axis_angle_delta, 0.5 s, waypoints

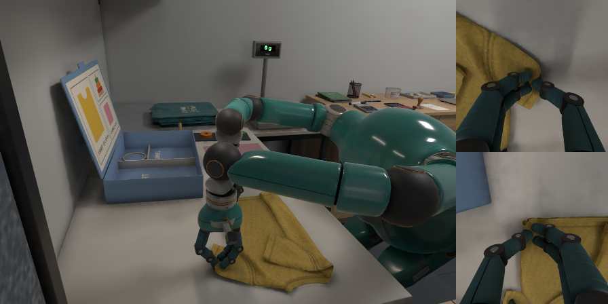R 582 -15 779, 1 1 -100, -100 -1 -1, 0, tips 0 -8 147, 12 7 147, -12 7 147. L 654 206 778, 0 0 -100, 100 0 0, 0, tips 0 9 145, 12 -8 146, -12 -7 146. Base. Camera 777 671 1243, -25 -88 -40, -97 26 4

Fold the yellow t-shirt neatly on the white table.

right position: 0.0 -0.1 -0.4; rotation: -0.53 0.84 -0.10 0.3; thumb: 0.0 3.0 -2.0; index: 0.0 -2.4 -1.2; middle: 0.0 -2.4 -1.3
left position: 0.0 0.1 -0.4; rotation: 0.24 0.97 0.09 0.2; thumb: 0.0 -1.5 -0.6; index: 0.0 1.4 -0.4; middle: 0.0 1.5 -0.5
